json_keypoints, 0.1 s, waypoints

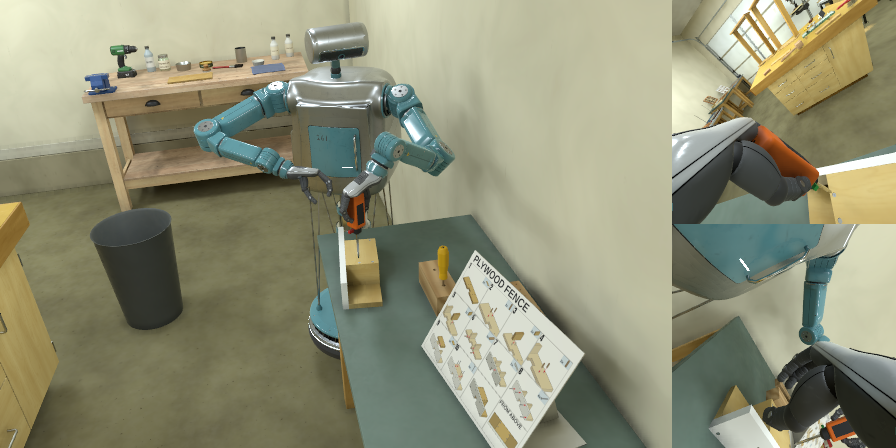R 356 31 183, 25 52 -82, -36 83 43, 40, tips 15 20 125, 21 74 125, 4 75 125. L 592 246 258, 0 -4 -100, -75 66 -3, 35, tips 26 -21 124, 19 -72 125, 4 -70 125. Base. Camera 2013 796 1055, -81 -35 -47, -36 93 -8
{"right": {"points": [326.0, -31.6, 281.1, 366.2, 6.4, 170.6, 345.0, 56.2, 196.1], "thumb": [15.3, 19.6, 124.5], "index": [20.9, 74.3, 125.2], "middle": [3.9, 74.6, 125.0]}, "left": {"points": [592.3, 250.8, 378.1, 571.5, 263.8, 257.4, 612.9, 227.8, 258.9], "thumb": [25.8, -21.3, 124.2], "index": [19.4, -72.4, 125.3], "middle": [4.3, -69.9, 124.5]}, "base": [0.0, 0.0, 0.000]}

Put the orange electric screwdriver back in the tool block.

{"right": {"points": [327.1, -32.1, 280.8, 366.5, 7.0, 170.4, 344.8, 55.8, 195.7], "thumb": [15.0, 19.9, 124.1], "index": [21.2, 74.5, 124.8], "middle": [4.0, 73.9, 125.1]}, "left": {"points": [592.3, 251.6, 378.7, 577.4, 258.8, 258.2, 607.2, 233.1, 259.4], "thumb": [27.5, -43.8, 118.2], "index": [19.7, -55.7, 121.2], "middle": [4.8, -63.3, 122.6]}, "base": [12.7, 17.9, -0.018]}
